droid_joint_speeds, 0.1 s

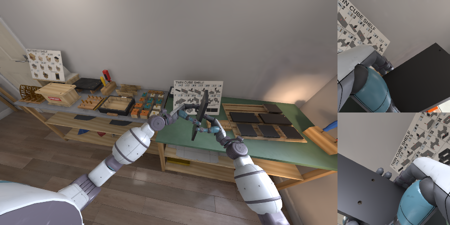R joints 11 27 -13 104 117 -30 8, 610 -93 225, 8 99 14, 100 -8 -2, 105, tips 21 -6 153, 29 121 156, 5 119 155. L joints 26 26 -31 111 71 -29 50, 612 -80 280, -7 -99 -8, -100 7 2, 119, tips 21 13 152, 30 -128 154, 6 -129 155. Torso joints 552. Base. Camera 131 14 754, 70 12 -71, 17 -99 0

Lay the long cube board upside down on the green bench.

[0.00, 0.00, 0.00, 0.00, 0.00, 0.00, 0.00, 0.24, 0.000, 0.000, 0.000, 0.000, 0.000, 0.000, 0.000, 0.000, 0.000, 0.00, 0.00, 0.00, 0.00, 0.00, 0.00, 0.00, 0.03, 0.000, -0.051, 0.010, 0.000, 0.033, -0.002, 0.000, 0.017, 0.001, 0.000, 0.000, 0.000, 0.00]
